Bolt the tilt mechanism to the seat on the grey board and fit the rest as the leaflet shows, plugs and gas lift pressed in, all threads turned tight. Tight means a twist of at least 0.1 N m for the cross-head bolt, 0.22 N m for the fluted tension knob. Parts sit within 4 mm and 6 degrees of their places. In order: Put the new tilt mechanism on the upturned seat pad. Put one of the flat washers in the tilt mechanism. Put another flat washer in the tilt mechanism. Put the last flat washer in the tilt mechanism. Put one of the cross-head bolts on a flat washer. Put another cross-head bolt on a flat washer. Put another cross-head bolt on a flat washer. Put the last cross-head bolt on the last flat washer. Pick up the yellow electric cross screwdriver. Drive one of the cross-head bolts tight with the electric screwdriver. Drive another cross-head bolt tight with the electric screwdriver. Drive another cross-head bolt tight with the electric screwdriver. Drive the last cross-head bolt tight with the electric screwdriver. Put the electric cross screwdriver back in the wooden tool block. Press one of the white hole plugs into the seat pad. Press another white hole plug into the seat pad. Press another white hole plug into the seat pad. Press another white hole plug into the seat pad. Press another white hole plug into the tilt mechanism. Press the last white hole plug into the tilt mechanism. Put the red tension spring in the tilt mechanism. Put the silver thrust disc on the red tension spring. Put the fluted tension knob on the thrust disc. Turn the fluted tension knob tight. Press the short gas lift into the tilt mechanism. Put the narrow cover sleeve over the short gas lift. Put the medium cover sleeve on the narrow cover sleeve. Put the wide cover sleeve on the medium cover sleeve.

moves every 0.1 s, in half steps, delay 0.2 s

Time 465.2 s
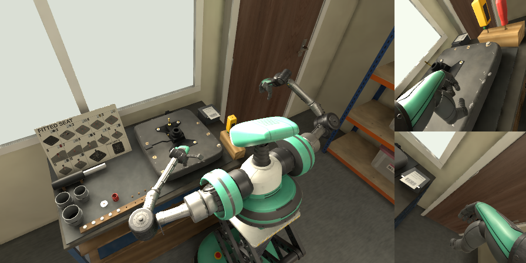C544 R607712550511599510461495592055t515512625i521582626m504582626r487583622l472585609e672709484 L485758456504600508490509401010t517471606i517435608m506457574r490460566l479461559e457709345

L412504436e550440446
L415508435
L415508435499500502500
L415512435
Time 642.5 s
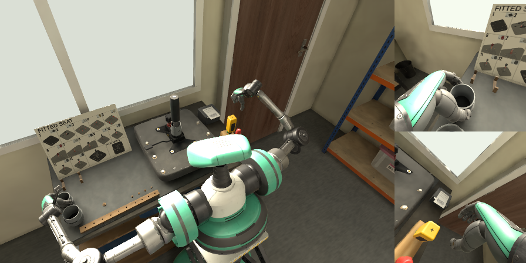C544 R564712526511599510461495592055t515512625i521582626m504582626r487583622l472585609e627714461 L340768408518579558596500471061t515491624i523416625m506415625r490460564l479461558e417715315

L500494500
L504470502r500500497
L509440505r500500497l500500498
L515412510500502500500
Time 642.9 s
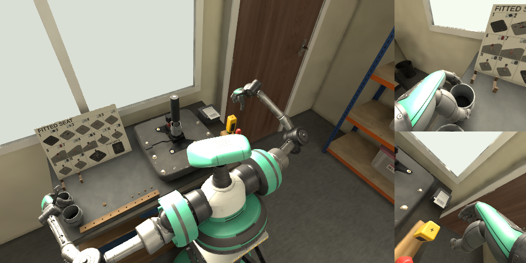C544 R563712526511599510461495592055t515512625i521582626m504582626r487583622l472585609e627714461 L340766408518579558596500471060t515491624i523416625m507415625r490460560l479461555e417715315

L521396516
L526392519m499512498r499499498l500499498e502500501
L530394524500502500500e497500505
L533396527500504500500
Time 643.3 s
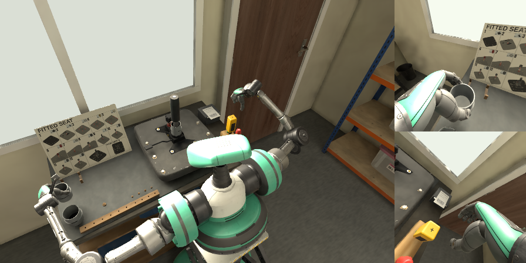C544 R564712526511599510461495592055t515512625i521582626m504582626r487583622l472585609e627714461 L346742411518580558595500470060t515491624i523416625m506415625r490460558l479460552e418715313

L538398530i500512499r500498499l500499499
L542402532
L547404535501504498500
L551408540
